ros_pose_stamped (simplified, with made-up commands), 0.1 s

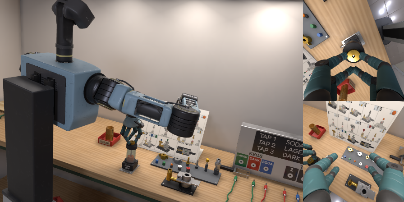R 522 -274 1135, 48 42 -77, 65 -76 0, 72, tips 19 -44 131, 19 44 131, -19 44 131, -19 -44 131. L 414 -75 1013, 0 0 -100, -96 27 0, 22, tips 19 19 130, 19 -19 130, -19 -5 126, -19 5 126. Base. Camera -719 -968 1730, 78 54 -33, 60 -79 11
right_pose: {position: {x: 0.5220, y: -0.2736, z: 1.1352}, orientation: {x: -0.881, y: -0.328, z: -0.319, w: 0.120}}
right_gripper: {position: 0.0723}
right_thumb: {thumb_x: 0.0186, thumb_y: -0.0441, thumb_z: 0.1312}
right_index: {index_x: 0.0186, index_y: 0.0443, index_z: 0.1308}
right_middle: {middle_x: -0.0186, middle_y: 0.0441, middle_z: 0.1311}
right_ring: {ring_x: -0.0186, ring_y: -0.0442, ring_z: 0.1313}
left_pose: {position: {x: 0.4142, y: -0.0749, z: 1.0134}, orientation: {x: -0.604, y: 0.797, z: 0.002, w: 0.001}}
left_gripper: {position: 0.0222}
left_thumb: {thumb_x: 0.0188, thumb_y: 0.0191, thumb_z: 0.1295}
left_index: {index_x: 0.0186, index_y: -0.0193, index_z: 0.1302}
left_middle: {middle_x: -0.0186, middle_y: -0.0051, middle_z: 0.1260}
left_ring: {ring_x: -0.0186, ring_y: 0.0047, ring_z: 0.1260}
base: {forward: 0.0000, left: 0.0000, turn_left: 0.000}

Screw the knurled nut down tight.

right_pose: {position: {x: 0.5221, y: -0.2739, z: 1.1354}, orientation: {x: -0.881, y: -0.328, z: -0.320, w: 0.121}}
right_gripper: {position: 0.0717}
right_thumb: {thumb_x: 0.0186, thumb_y: -0.0439, thumb_z: 0.1312}
right_index: {index_x: 0.0186, index_y: 0.0444, index_z: 0.1307}
right_middle: {middle_x: -0.0186, middle_y: 0.0440, middle_z: 0.1311}
right_ring: {ring_x: -0.0186, ring_y: -0.0447, ring_z: 0.1306}
left_pose: {position: {x: 0.4246, y: -0.0819, z: 1.0137}, orientation: {x: -0.303, y: 0.953, z: 0.002, w: 0.001}}
left_gripper: {position: 0.0068}
left_thumb: {thumb_x: 0.0188, thumb_y: -0.0059, thumb_z: 0.1175}
left_index: {index_x: 0.0186, index_y: 0.0196, index_z: 0.1073}
left_middle: {middle_x: -0.0186, middle_y: 0.0179, middle_z: 0.1100}
left_ring: {ring_x: -0.0186, ring_y: -0.0183, ring_z: 0.1100}
base: {forward: -0.0002, left: 0.0000, turn_left: 0.000}
